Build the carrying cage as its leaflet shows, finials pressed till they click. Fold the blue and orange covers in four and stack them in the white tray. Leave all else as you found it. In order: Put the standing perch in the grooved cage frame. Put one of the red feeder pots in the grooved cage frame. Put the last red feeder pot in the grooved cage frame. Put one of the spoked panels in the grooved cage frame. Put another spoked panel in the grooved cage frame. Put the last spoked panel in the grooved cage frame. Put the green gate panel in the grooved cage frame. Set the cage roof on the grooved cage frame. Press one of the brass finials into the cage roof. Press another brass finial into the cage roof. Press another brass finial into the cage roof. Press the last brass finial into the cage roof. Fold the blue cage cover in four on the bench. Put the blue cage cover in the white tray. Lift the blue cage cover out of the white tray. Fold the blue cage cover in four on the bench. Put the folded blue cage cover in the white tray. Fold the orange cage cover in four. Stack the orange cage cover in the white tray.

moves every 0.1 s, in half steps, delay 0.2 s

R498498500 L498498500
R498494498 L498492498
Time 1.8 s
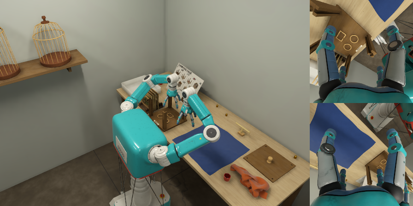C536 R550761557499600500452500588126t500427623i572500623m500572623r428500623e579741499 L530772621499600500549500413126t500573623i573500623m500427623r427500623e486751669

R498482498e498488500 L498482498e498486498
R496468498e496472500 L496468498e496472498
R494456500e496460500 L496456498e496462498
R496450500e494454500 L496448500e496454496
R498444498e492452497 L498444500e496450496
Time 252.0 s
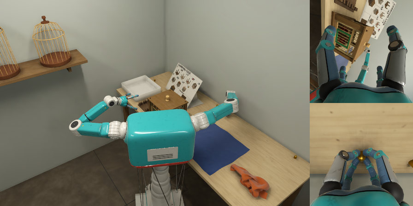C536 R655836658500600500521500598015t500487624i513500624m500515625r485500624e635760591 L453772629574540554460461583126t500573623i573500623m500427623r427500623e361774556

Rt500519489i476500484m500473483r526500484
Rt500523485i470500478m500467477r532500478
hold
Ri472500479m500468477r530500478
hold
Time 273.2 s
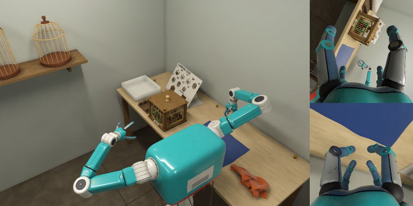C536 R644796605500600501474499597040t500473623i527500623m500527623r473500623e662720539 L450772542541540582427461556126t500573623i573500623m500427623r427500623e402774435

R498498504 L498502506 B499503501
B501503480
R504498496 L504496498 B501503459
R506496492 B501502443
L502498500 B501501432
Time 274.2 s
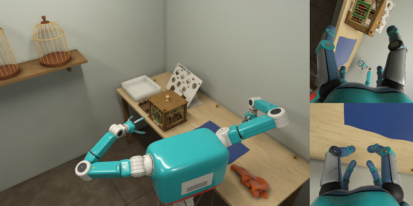C536 R674796570500600500502500600040t500473623i527500623m500527623r473500623e674719500 L471772562562540567445461574126t500573623i573500623m500427623r427500623e396774472

B501492444
B501490457
R500498502 B501489471
B500488487
R498498504500498500500 L496498498
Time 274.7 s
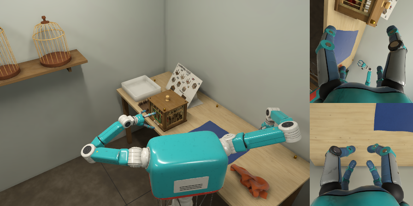C536 R688796545500600500520500598040t500473623i527500623m500527623r473500623e675719476 L487772574573540555459461583126t500573623i573500623m500427623r427500623e396774499

hold
hold
R500498500
hold
hold
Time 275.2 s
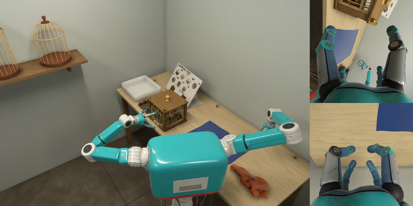C536 R689796544500600500520500598040t500473623i527500623m500527623r473500623e675720475 L487772574574540554460461583126t500573623i573500623m500427623r427500623e396774499

hold
hold
hold
R516506493t500503500i497500500m500497500r503500500 B500500500
R537514488t500503499i495500498m500496499r505500498
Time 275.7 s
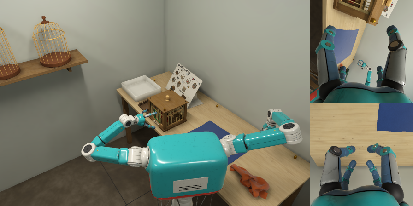C536 R689796543500600500520500598040t500473623i527500623m500527623r473500623e675720475 L487772573574540554460461583126t500573623i573500623m500427623r427500623e396774499

R557522482502500498500t500510496i485500494m500485495r516500494
R569528480t500502499i496500499m500496499r504500499
R573532481t500508497i489500496m500489496r511500496
R575532479502498498500t500498502i502500502m500501502r498500502
R576532477t500496503i507500503m500506503r493500503
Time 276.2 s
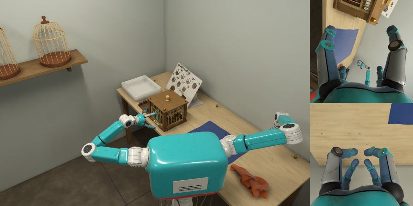C536 R704803539501600501520499598024t500480621i517500620m500518620r483500620e677721476 L487772573574540554460461583126t500573623i573500623m500427623r427500623e396774499

R576532477t500494503 L498498498
R575532479500500498500t500497501i506500502
R575532479500500496500
R573532481
R573534483502500498500
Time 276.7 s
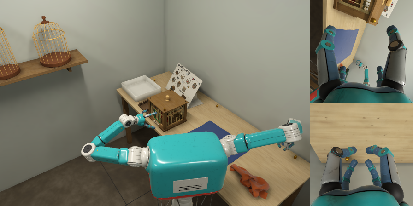C536 R724812533502600502519498598033t500476623i523500623m500523623r477500623e680726484 L487772573574540554460461583126t500573623i573500623m500427623r427500623e396774499

R573538487
R571540492
R564536500
R554530505500498498500
R540524505
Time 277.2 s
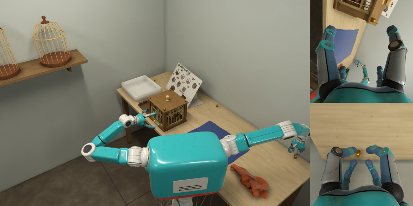C536 R743822531503600502519497598034t500476623i523500623m500523623r476500623e683737501 L487772573574540554460461583126t500573623i573500623m500427623r427500623e396774499

R528518502
R514510499
R504502498
hold
hold
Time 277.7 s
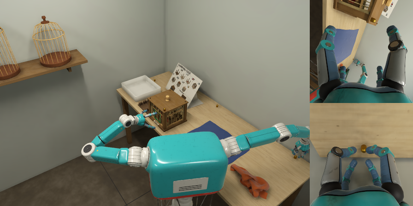C536 R749827531503600502518497598034t500476623i523500623m500523623r476500623e684748507 L487772573574540554460461583126t500573623i573500623m500427623r427500623e396774499

hold
hold
R500498496 L502498500
R500502498
R500506500
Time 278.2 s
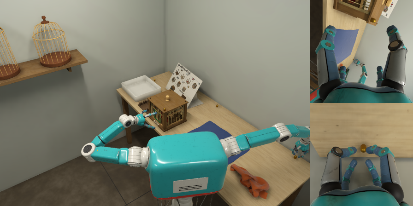C536 R749827531503600502519497598034t500476623i523500623m500523623r476500623e684748507 L487772573574540554460461583126t500573623i573500623m500427623r427500623e396774499

R500508502
R498508502
R498508502
R498508502
R500510502500500502500
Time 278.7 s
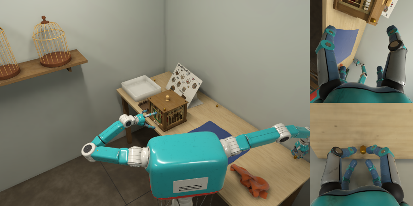C536 R749830532503600502519497598034t500476623i523500623m500523623r476500623e684750507 L487772573574540554460461583126t500573623i573500623m500427623r427500623e396774499

R500510502
R500510500
R498508500
R498508500
R500508500
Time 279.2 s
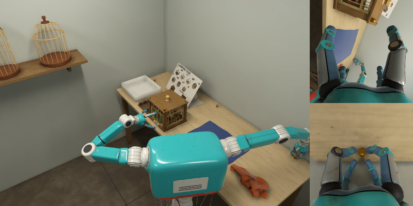C536 R749833532502600502519497598034t500476623i523500623m500523623r476500623e684753508 L487772573574540554460461583126t500573623i573500623m500427623r427500623e396774499

R500510500498500500500
R500508498e502514494
R500506500
R502502498
hold
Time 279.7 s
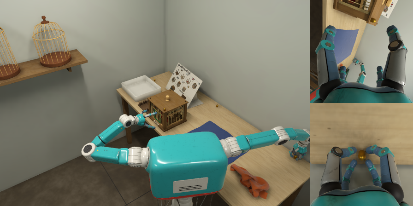C536 R749835532502600501519499598034t500476623i523500623m500523623r476500623e684756507 L487773573574540554460462583126t500573623i573500623m500427623r427500623e396775499

hold
hold
Rt500504500i496500500m500496500r504500500
Rt500505500m500495500r505500500
Rt500505500i495500500m500495500r505500500
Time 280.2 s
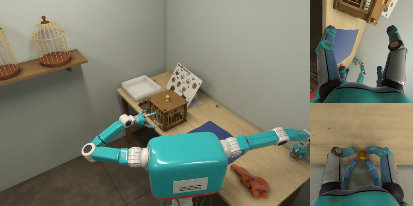C536 R749836532502600501519498598032t500477623i523500623m500523623r477500623e684757507 L487772573574540554460461583126t500573623i573500623m500427623r427500623e396775499

Rt500505500i495500500m500494500r505500500
Rt500505500i495500500m500494500r505500500
Rt500505500i495500500m500494500r505500500
Rt500505500i495500500m500494500r506500500
Rt500505500i497500500m500498500r506500500
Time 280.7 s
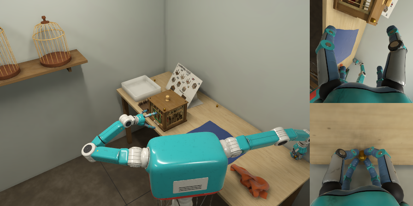C536 R749836532502600501519498598017t500485623i516500623m500515624r484500623e684757507 L487772573574540554460461583126t500573623i573500623m500427623r427500623e396775499

Rt500500499i500500499m500499499r506500500
Rt500505498i492500497m500491496r507500497
Rt500513492i481500489m500479488r517500489
Rt500517490i475500485m500474484r522500484
hold
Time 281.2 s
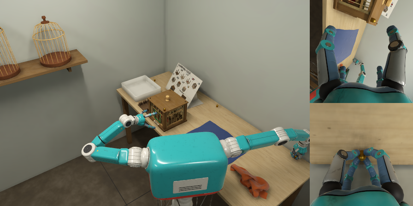C536 R749836532502600501519498598013t500487623i515500623m500513624r488500624e684757507 L487772573574540554460461583126t500573623i573500623m500427623r427500623e396775499

Rr520500487
hold
hold
R494478498
R484456497
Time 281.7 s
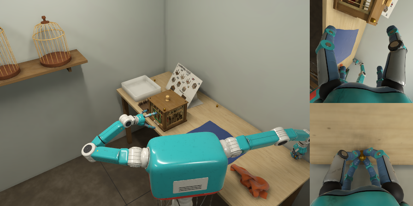C536 R749835532502600501519498598012t500488623i515500623m500513623r489500622e684757507 L487772573574540554460461583126t500573623i573500623m500427623r427500623e396775499

R464438504t500517490i474500484m501475484r521500486
R443438514t500515491i476500485m501476485r520500487
R428444524500500502500m501476485
R420454527m501476485
R416458529m501476485
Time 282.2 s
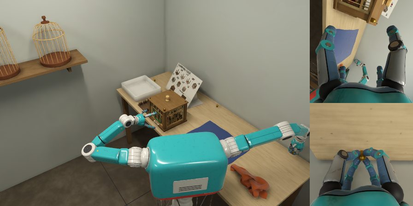C536 R738822535503600501519498598012t500488623i515500623m500513623r489500622e682735499 L487772573574540554460461583126t500573623i573500623m500427623r427500623e396775499

R418458531m501476485
R418458531m502476485e485454481
R418458531m502476485
R420458529498500502500m502476485
R418458531m502476485
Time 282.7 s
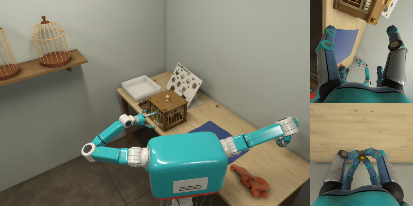C536 R716811543502600502519498598012t500488623i515500623m500513623r489500622e678721491 L487772573574540554460461583126t500573623i573500623m500427623r427500623e396774499

R418458531m502476485
R420458531500500502500m502476485
R420458531m502476485
R420458529m502476485
R418458529i475500485m502476485
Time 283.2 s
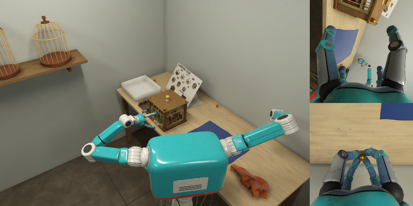C536 R694801552501600501519499598012t500488623i515500623m500513623r489500622e674715488 L487772573574540554460461583126t500573623i573500623m500427623r427500623e396774499

R420458529500500502500m503476485
R430464528t501515491m503476485
R442470522t501515491m503476485r519500488
R455476517t501515491m503476485
R467482512500500502500t501515491m503476485
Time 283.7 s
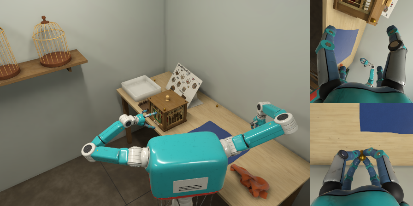C536 R674791559501600501519499598012t500488623i515500623m500513623r489500622e674715490 L487772573574540554460461583126t500573623i573500623m500427623r427500623e396774499

R482488507t501515491m503476485
Rt501515491m503476485
Rt501515491m503476485
Rt501515491m503476485
Rt501515491m503476485
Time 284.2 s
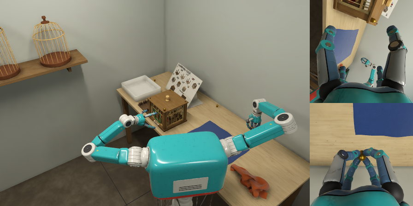C536 R669789561500600500519500598012t500488623i514500623m500513623r489500623e675716491 L487772573574540554460461583126t500573623i573500623m500427623r427500623e396774499

Rt501515491m504476485
Rt501515491m504476485 B500500501
R500498498t501515491i475500484m504476485 B500500508
Rt501515491m504476485 B500500521
Rt501515491m504476485 B500500537
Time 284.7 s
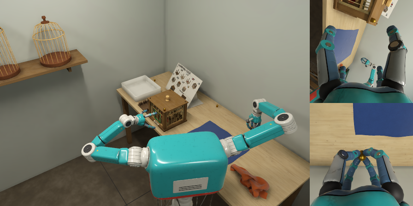C536 R669789562500600501518499598012t500488623i514500623m500513623r489500623e675716491 L487772573573540555459461583126t500573623i573500623m500427623r427500623e396774498

R498498500t501515491m504476485 L498496496 B500501551
Rt501515491m504476485 B500502562
R498498502t501515491m504476485 L498498500 B500503570
Rt501515491m504476485 B500505573
Rt501515491m504476485 L498498500 B500506572
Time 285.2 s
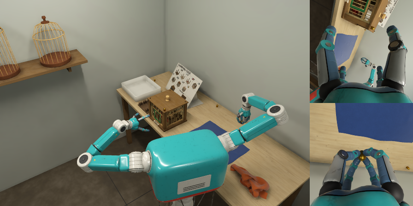C536 R651789585500600500500500600012t500488623i514500623m500513623r489500623e670716517 L470772562562540567445461574126t500573623i573500623m500427623r427500623e395774471

Rt501515491m504476485 B501508570
Rt501515491m504476485 B501510562
Rt501515491m504476485 B500511550
Rt501515491i474500483m504476485 B499513536
Rt501515491m504476485r518500489 B498515522
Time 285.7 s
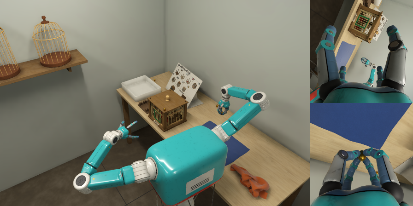C536 R621789611500600500475500597012t500488623i514500623m500513623r489500622e657716548 L451772543543540581428461558126t500573623i573500623m500427623r427500623e401774439

R502496498t501515491m504476485 L502498500 B500516509
R506496496t501515491m504476485 L504498500 B507516504
Rt501515491m504476485 B519517498
Rt501515491m504476485 B531516485
Rt501515491m504476485 B542514478
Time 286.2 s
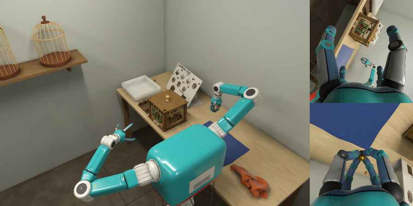C536 R611789618499600501469499595012t500488623i514500623m500513623r489500623e649716560 L445772541538540583425461553126t500573623i573500623m500427623r427500623e401774432

Rt501515491m505476485 B552513478
Rt501515491m505476485 B559512478
Rt501515491m505476485 B563511478
Rt501515491m505476485 B565510478
Rt501515491m505476485 B562509477
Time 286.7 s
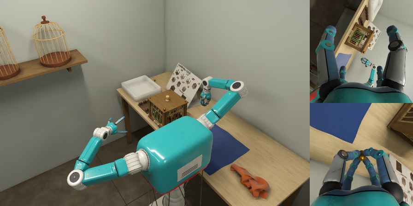C536 R594789642500600501469499595012t500488623i514500623m500513623r489500623e632716583 L428772564538540583425461553126t500573623i573500623m500427623r427500623e385774455

Rt501515491m505476485 L502496498 B558508477
Rt501515491m505476485 B551507477
Rt501515491i473500482m505476485 B541507477
Rt501515491m505476485 B529506477
Rt501515491m505476485 B516506477
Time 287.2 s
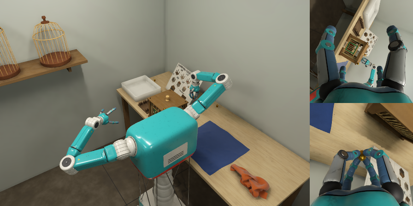C536 R577789665500600500469500595012t500488623i514500623m500513623r489500623e616716606 L412773588538540583424462553126t500573623i573500623m500427623r427500623e369774478

Rt501515491m505476485
Rt501515491m505476485
Rt501515491m505476485
Rt501515491m505476485
Rt501515491m505476485r517500490
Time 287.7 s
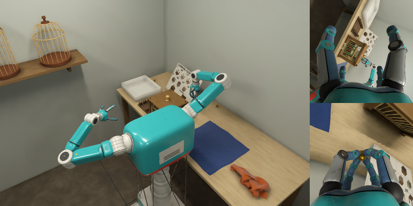C536 R580789665500600500472499596012t500488623i514500623m500513623r489500623e616716604 L412772594541540582427461556126t500573623i573500623m500427623r427500623e364774486

Rt501515491m505476485
Rt501515491m505476485
Rt501515491m505476485 L500498498
Rt501515491m505476485
Rt501515491m505476485 B500500500
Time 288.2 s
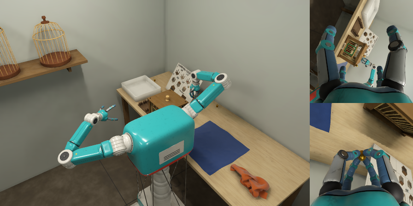C536 R580789665500600500473500596012t500488623i514500623m500513623r489500623e617716604 L412772594541540582427461556126t500573623i573500623m500427623r427500623e364774486

R498488496500498500500t501515491m505476485
R495476492500496500500t501515491m505476485
R489462485500494500500t501515491m505476485
R485450479500490500500t501515491m505476485
R482446473500488500500t501515491m505476485
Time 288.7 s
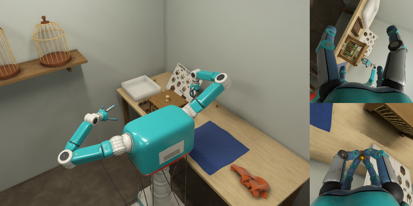C536 R579785663500600500470500595012t500488623i514500623m500513623r489500623e617714602 L412772594541540582427461556126t500573623i573500623m500427623r427500623e364774486

R474450468498486500500t501515491i473500481m505476485
R466464464498484500500t501515491m506476485
R460478459500482500500t501515491m506476485
R457488457500482500500t501515491m506476485
R455494455500482500500t501515491m506476485
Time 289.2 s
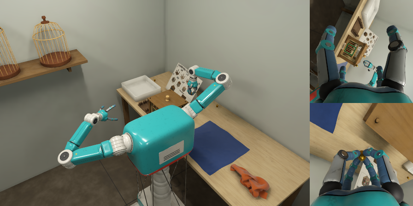C536 R571774655500600500457500590012t500488623i514500623m500513623r489500623e616711598 L412772594541540582427461556126t500573623i573500623m500427623r427500623e364774486

R458500459500486500500t501515491m506476485
R464502466500490500500t501515491m506476485
R472504474500494500500t501515491m506476485
R479506481t501515491m506476485
R487504489t501515491m506476485
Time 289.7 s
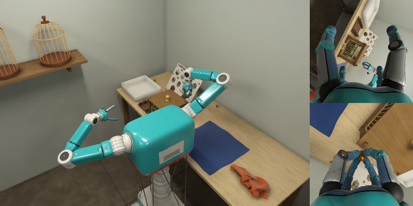C536 R561775645500600500447500585012t500488623i514500623m500513623r489500623e616712599 L412772594541540582427461556126t500573623i573500623m500427623r427500623e364774486

Rt502515491m506476485
Rt502515491m506476485
Rt502515491m506476485
Rt502515491m506476485
Rt502515491m506476485
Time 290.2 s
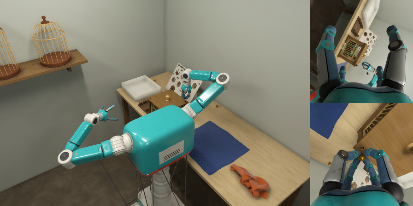C536 R559775644500600500447500585012t500488623i514500623m500513623r489500623e616712600 L412772594541540582427461556126t500573623i573500623m500427623r427500623e364774486

Rt502515491i473500481m506476485
R500500500t502515491m506476485
R500504500t502515491m506476485
R500508502t502515491m506476485
R500510502t502515491m506476485
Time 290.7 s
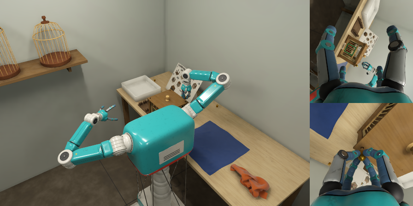C536 R559776644500600500447500585012t500488623i514500623m500513623r489500623e616712600 L412772594541540582427461556126t500573623i573500623m500427623r427500623e364774486

R500510500t502515491m506476485
R502508498t502515491m506476485
R502508498t502515491m506476485
R500508500t502515491m506476485
R500508500t502515491m506476485
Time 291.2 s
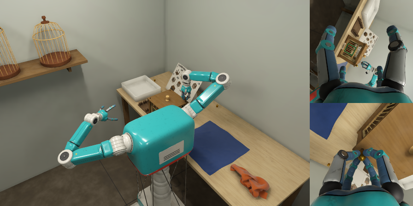C536 R559779644500600500447500585012t500488623i514500623m500513623r489500623e616713600 L412772594541540582427461556126t500573623i573500623m500427623r427500623e364774486

R500506500t502515491m506476485
R500502498t502515491m506476485
R500502498t502515491i472500481m506476485
R502502498t502515491m506476485
R502502498t502515491m506476485r517500490
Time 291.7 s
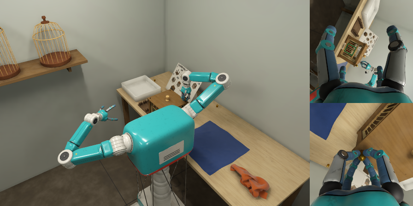C536 R559781644500600500447500585012t500488623i514500623m500513623r489500623e616713601 L412772594541540582427461556126t500573623i573500623m500427623r427500623e364774486

R500502500t502515491m506476485
R500502500t502515491m506476485
R500502500t502515491m506476485
R500502498t502515491m506476485
R500502498t502516491m506476485
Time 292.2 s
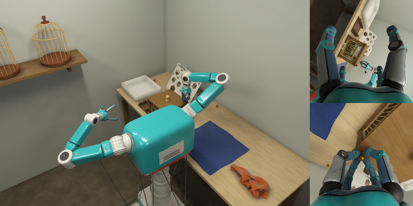C536 R559782644500600500447500585012t500488623i514500623m500513623r489500623e616714602 L412772594541540582427461556126t500573623i573500623m500427623r427500623e364774486

R502502500t502516491i471500480m506475484r518500489
R502502500t502516491m506475484
R500502498t502517490i471500479m506474483r519500488
R500504498t502517490i470500479m506474483
R500498500t502518489i469500477m506472481r521500487
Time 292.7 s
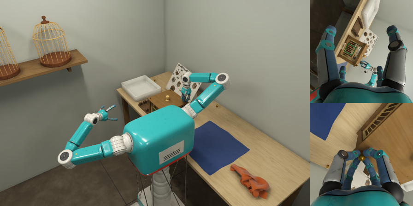C536 R559783644500600500447500585012t500488623i514500623m500513623r489500623e616714602 L412772594541540582427461556126t500573623i573500623m500427623r427500623e364774486

Rt502519488m506471480r523500485
Rt502519488m506471480
Rt502519488i470500478m506471480
Rt502519488m506471480
Rt502519488m506471480
Rt502519488m506471480
R500500498t502519488m506471480
R500506498t502519488m506471480
R500510498t502520487i469500476m506470478r524500484
R500512500t502521486m506469477r525500482
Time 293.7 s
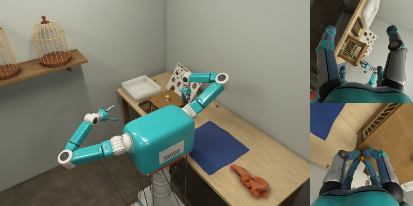C536 R559784644500600501447500585011t500488623i514500623m500513623r489500623e616714602 L412772594541540582427461556126t500573623i573500623m500427623r427500623e364774486

Rt502521486i469500477m506469477
R500510500t502521487m506469477r525500483
Rt502521486m506469477
Rt502521486m506469477
Rt502521486m506469477
Rt502521486m506469477
Rt502521486m506469477
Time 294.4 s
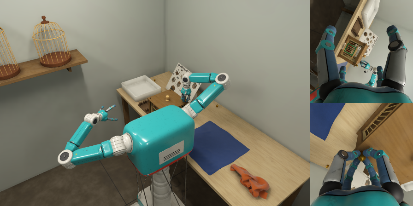C536 R559784644500600501447499585011t500488622i514500622m500513623r489500622e616714602 L412772593541540582427461556126t500573623i573500623m500427623r427500623e364774486

Rt502521486m506469477
R500500502500500500500t502521486m506469477
R500502500t502521486m506469477
R500504498498500500500t502521486m506469477
Rt502521486m506469477
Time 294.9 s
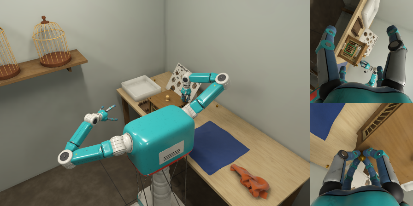C536 R559784644500600501447500585011t500488622i514500622m500512623r489500622e616714602 L412772594541540582427461556126t500573623i573500623m500427623r427500623e364774486

R500500498t502521487m506469477
R500498498t502521486m506469477
R502496498t502521486m506469477
R502494498t502521486m506469477
Rt502521486m506469477
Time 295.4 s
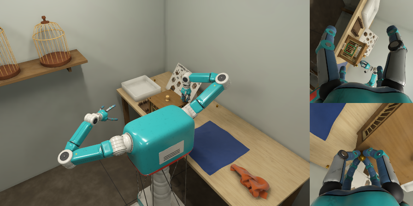C536 R559783644500600500447500585011t500488623i514500622m500513623r489500623e616714602 L412772594541540582427461556126t500573623i573500623m500427623r427500623e364774486

R502492498t502521486m506469477
Rt502521486m506469477
Rt502521486m506469477
Rt502521486m506469477
Rt502521486m506469477
